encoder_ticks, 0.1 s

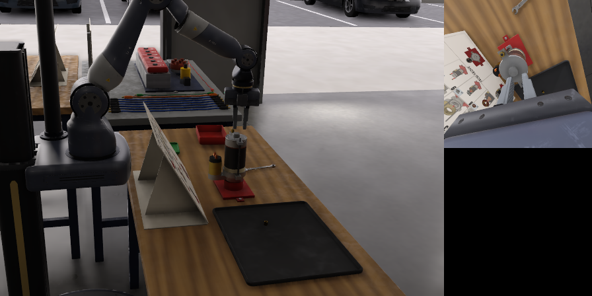R joints 2 37 82 0 62 103, 531 -13 239, -1 0 -100, 97 -25 -1, 20. Torso joints 587. Base. Camera 40 -1538 783, 26 90 -36, 97 -26 4
2066,2465,2985,2047,2748,3216,20,587,0,0,2048

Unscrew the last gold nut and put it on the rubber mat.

2007,2458,2990,2049,2750,3416,20,587,0,0,2048
